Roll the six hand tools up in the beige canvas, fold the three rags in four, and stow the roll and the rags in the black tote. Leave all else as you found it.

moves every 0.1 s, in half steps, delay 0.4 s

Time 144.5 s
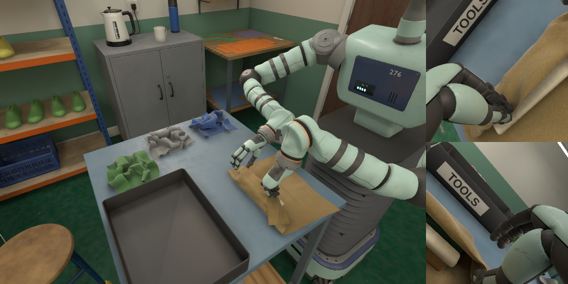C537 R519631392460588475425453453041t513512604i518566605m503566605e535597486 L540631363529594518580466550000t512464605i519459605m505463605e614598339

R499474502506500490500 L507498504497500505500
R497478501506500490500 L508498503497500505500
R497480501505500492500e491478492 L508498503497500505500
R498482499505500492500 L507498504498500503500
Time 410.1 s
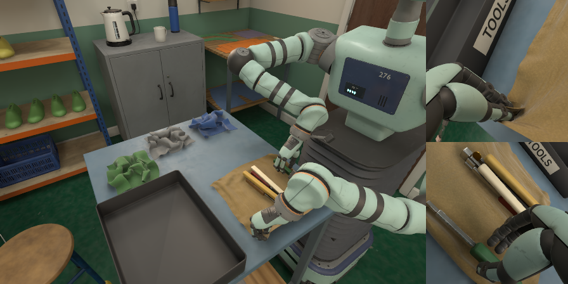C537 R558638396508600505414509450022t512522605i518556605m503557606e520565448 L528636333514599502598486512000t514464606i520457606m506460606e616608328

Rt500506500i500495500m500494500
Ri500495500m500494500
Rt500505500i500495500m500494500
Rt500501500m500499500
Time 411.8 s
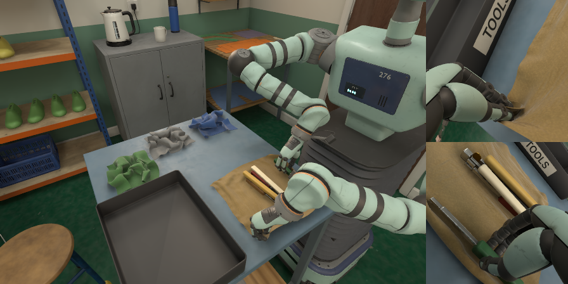C537 R558638396507600505414509450010t513529604i518551605m503551605e520566448 L528636333514599502598486512000t514464606i520457606m506460606e616608328

R495484497
R498490499
hold
hold
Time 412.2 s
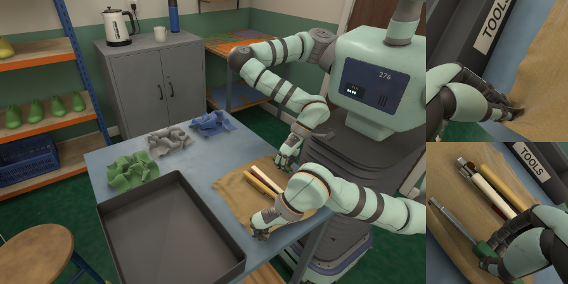C537 R556634394505600503414506449010t513529604i518551605m503551605e520563448 L528636333514599502598486512000t514464606i520457606m506460606e616608328

R498492499
R493486496500498500500
R486478492
R480476487499498502500
R469480481499496502500
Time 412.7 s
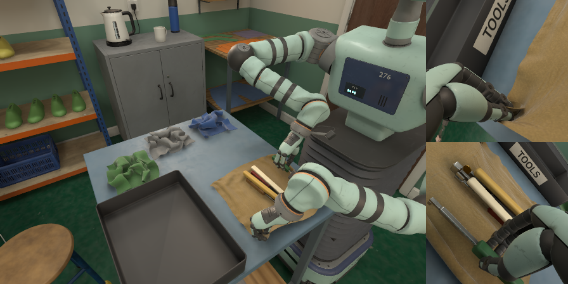C537 R555633394505600503414505449010t513529604i518551605m503551605e520562449 L528636333514599502598486512000t514464606i520457606m506460606e616608328

R463486477
R459492472499496502500
R456496472499496502500
R459496475499496502500
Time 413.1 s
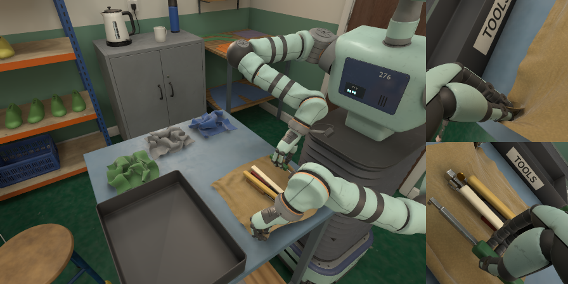C537 R552629392504600503415505448010t513529604i518551605m503551605e519559451 L528636333514599502598486512000t514464606i520457606m506460606e616608328

R461498476
R468502480497498501500
R478504486
R486506492
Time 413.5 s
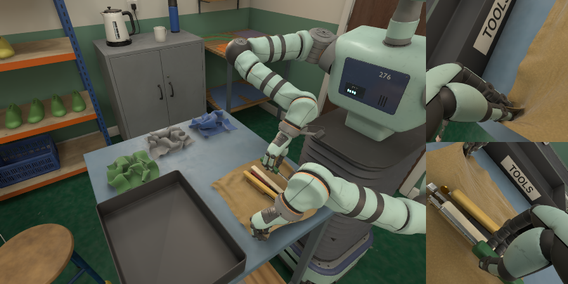C537 R543628386504600503416505445010t513529604i518551605m503551605e518559454 L528636333514599502598486512000t514464606i520457606m506460606e616608328

R492508495
R497504498
hold
hold
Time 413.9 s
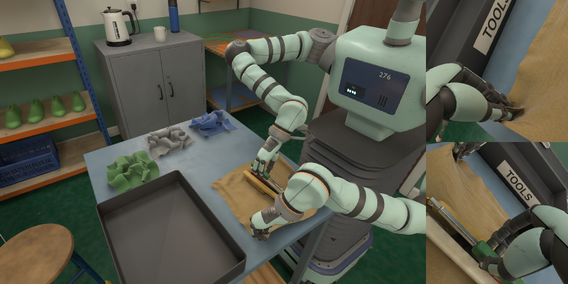C537 R535629381503600502417504444010t513529604i518551605m503551605e518561455 L528636333514599502598486512000t514464606i520457606m506460606e616608328

hold
hold
R505500503498500503500
R507504504496500507500
R505506503
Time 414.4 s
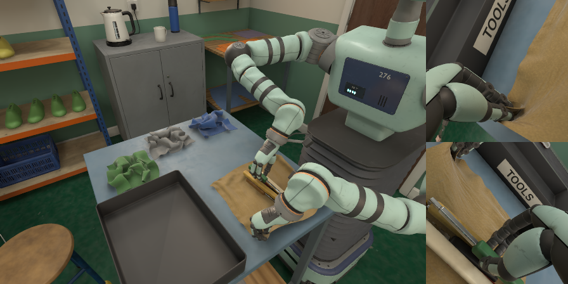C537 R534630380503600502417504444010t513529604i518551605m503551605e518562455 L528636333514599502598486512000t514464606i520457606m506460606e616608328

R503508502
hold
hold
hold
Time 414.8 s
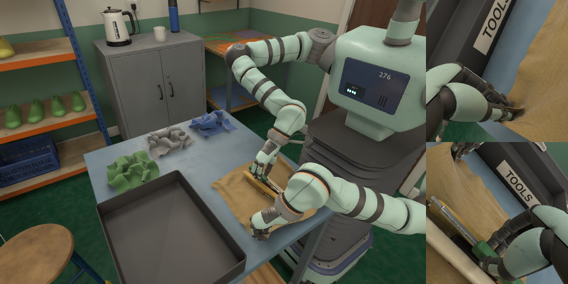C537 R535631380500600500417500444010t513529604i518551605m503551605e518563455 L528636333514599502598486512000t514464606i520457606m506460606e616608328

Rt502516494i500490496
Rt501507498i500496499m500497499
Rt500499500i500501500m500501500
Rt500499500
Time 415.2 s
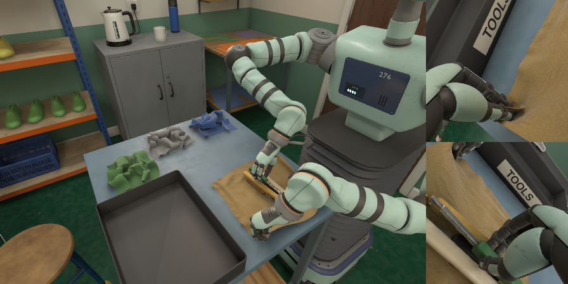C537 R535632380500600500417500444010t513528604i518551605m503551605e518564455 L528636333514599502598486512000t514464606i520457606m506460606e616608328

Rt500499500i500502500m500502500
Rt500499500i500503500m500503500
Rt500498499i500505500m500505500
Ri500505500
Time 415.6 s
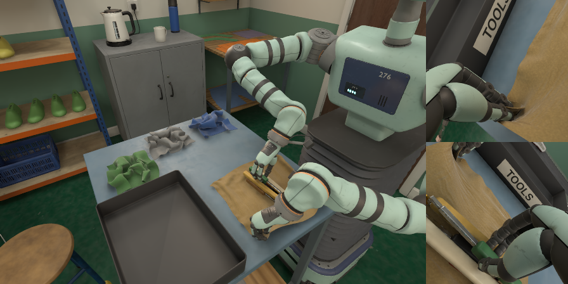C537 R535632380500600500417500444013t513526605i518551605m503551605e518564455 L528636333514599502598486512000t514464606i520457606m506460606e616608328

Ri500505501m500504501
Rt500499500i500504501m500503501
Rm500503501
Ri500503501
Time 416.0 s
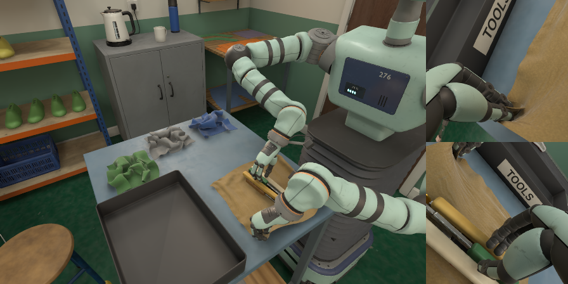C537 R535632380500600500417500444017t512524604i518553605m503554605e518564455 L528636333514599502598486512000t514464606i520457606m506460606e616608328

hold
hold
hold
hold
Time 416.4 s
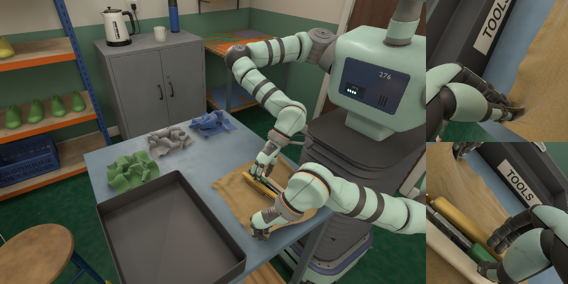C537 R535632380500600500417500444020t512523604i518556605m503556605e518564455 L528636333514599502598486512000t514464606i520457606m506460606e616608328

R500490500500498500500t500495500i499509500m500507500
R499482502500496500500t500489501i499516500m500514500
R497474501500492500500t500487500i500514499m500513499
R497472501500490500500i501506499m500506499e496478510
R493478500500486500500i501500500m500501500
R487488499501480498500
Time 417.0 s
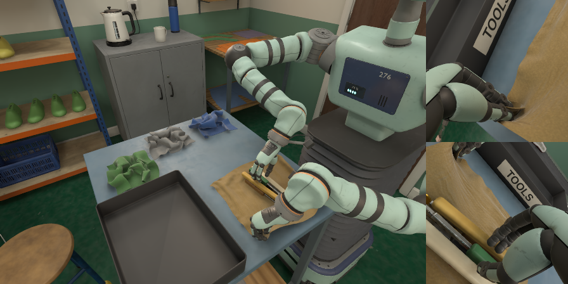C537 R535631380500600500418500443028t512521604i517561606m503561606e518563456 L528636333514599502598486512000t514464606i520457606m506460606e616608328

R479494499501474498500
R476498497499468497500
R476498497500466496500
R475496498500468496500
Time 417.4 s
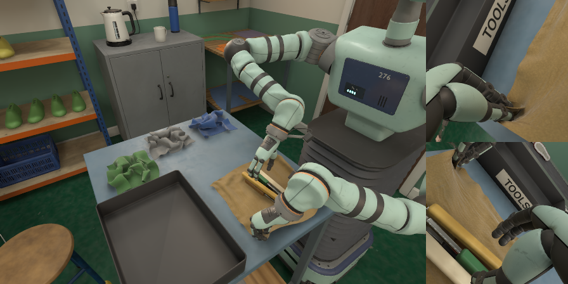C537 R533627380500600500423500437048t512510604i518571605m503570605e517560458 L528636333514599502598486512000t514464606i520457606m506460606e616608328

R475498498499468497500
R476498497499466497500
R474498496499466497500
R474498496499466497500
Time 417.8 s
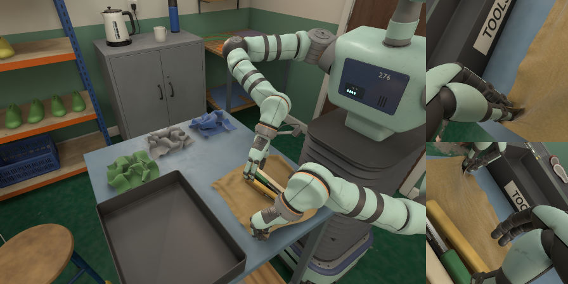C537 R528627379502600501439502421048t512509604i518570605m503570605e516560465 L528636333514599502598486512000t514464606i520457606m506460606e616608328

R476498497499466497500
R476496497499466497500
R476498497499466497500
R476498497499466497500
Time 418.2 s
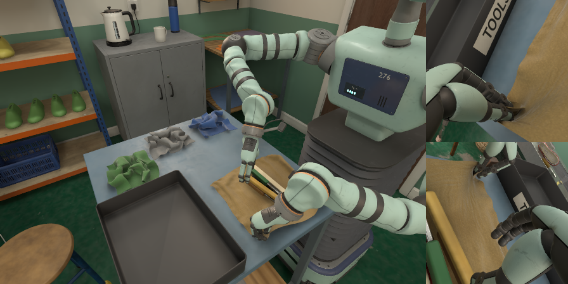C537 R522627378505600502461503408048t512509604i518570605m503570605e516560469 L528636333514599502598486512000t514464606i520457606m506460606e616608328

R476498497499466497500
R476498497499466497500
R477498495499468497500
R479498496499470497500
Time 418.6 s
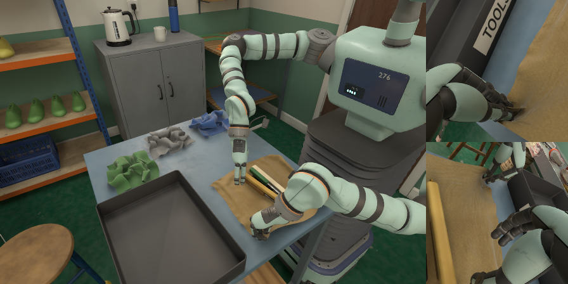C537 R517627377507600503486504401048t512509604i518570605m503570605e515560470 L528636333514599502598486512000t514464606i520457606m506460606e616608328

R485500498499474497500
R489504498499478497500
R491508499501482498500
R494510499499482497500
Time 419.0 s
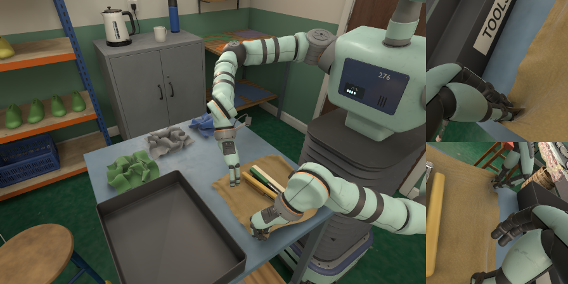C537 R511627376509600504511503401048t512509604i518570605m503570605e516566467 L528636333514599502598486512000t514464606i520457606m506460606e616608328

R492512497499484497500
R492514497499484497500
R494514499499484497500
R494514499500484496500
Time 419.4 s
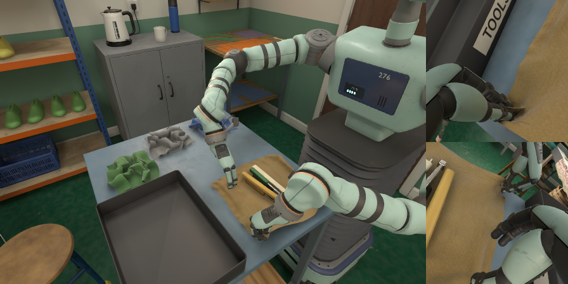C537 R507628376510599506528503404048t512509604i518570605m503570605e517571463 L528636333514599502598486512000t514464606i520457606m506460606e616608328

R494514499500484496500
R494514499499486497500
R497510498499488497500
R498506499499490497500
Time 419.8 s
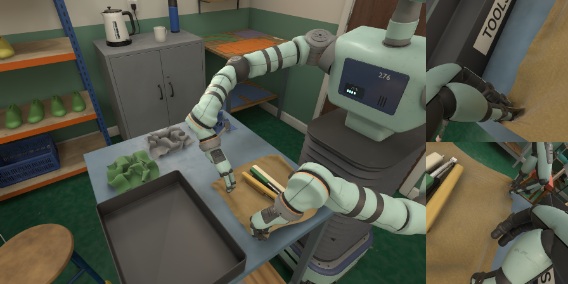C537 R505632375512599507541501409048t512509604i518570605m503570605e519575457 L528636333514599502598486512000t514464606i520457606m506460606e616608328

R499502502500494500500
hold
hold
hold
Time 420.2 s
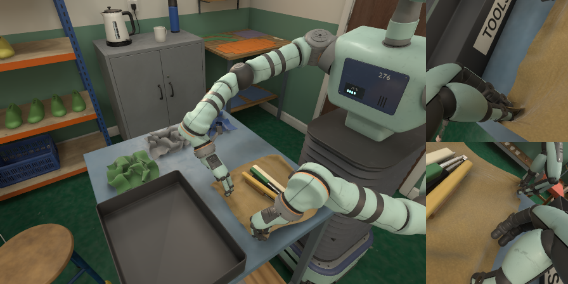C537 R504636374515599508551499414048t512509604i518570605m503570605e522579450 L528636333514599502598486512000t514464606i520457606m506460606e616608328

hold
R505496503
hold
hold
R503496502
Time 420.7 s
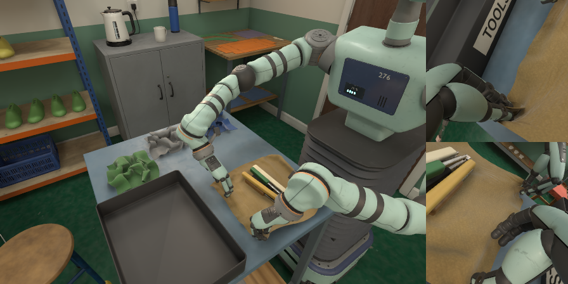C537 R503636374515598508553499415048t512509604i518570605m503570605e523579447 L528636333514599502598486512000t514464606i520457606m506460606e616608328

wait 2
R502504504
R501512503
R501516503
R503514502e512518484
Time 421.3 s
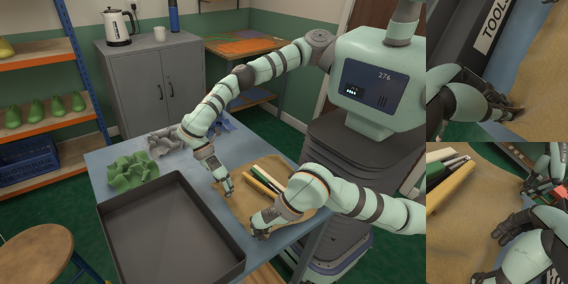C537 R503636374515598508553499415048t512509604i518570605m503570605e522579448 L528636333514599502598486512000t514464606i520457606m506460606e616608328

R502506504e510516488
Re506508490
hold
hold
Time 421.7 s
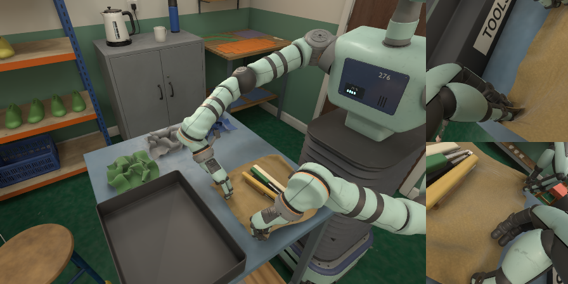C537 R503639374515598508553499415048t512509604i518570605m504569605e523581447 L528636333514599502598486512000t514464606i520457606m506460606e616608328

R504504500t500504500i500497500m500498501
R506504499t500506501i500495500m500496501
R506504499i500495500m500496501
R506504499t500505500i500495500m500496501
R507504497i500495500m500496501
